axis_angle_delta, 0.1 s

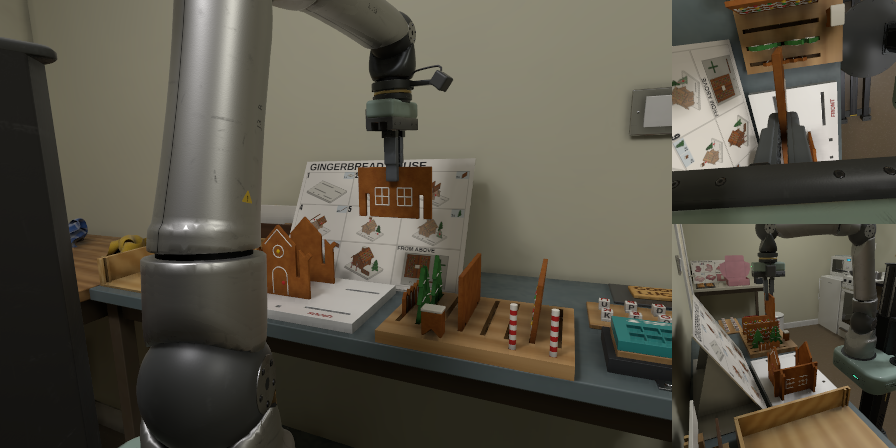R 487 -11 250, 0 -1 -100, -100 6 0, 6. Base. Camera -213 -270 299, 87 47 -18, 47 -88 -4

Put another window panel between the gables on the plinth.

position: 0.1 2.0 0.1; rotation: 0.04 0.04 1.00 9.0; gripper: 0.5
